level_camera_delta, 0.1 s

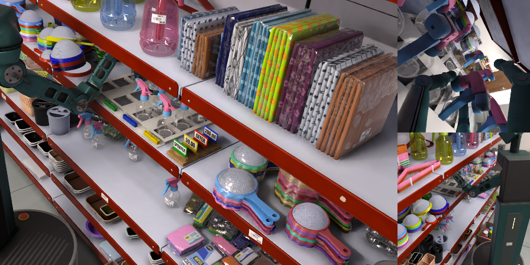R -52 841 1543, 66 24 -71, -56 -48 -68, 66, tips 0 -26 152, 63 37 152, -21 12 154. Base. Camera 1315, 6 56 83, 99 -12 0

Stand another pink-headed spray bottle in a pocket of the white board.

R502502498500500500485t500504499i501500500m507496498 B500500500
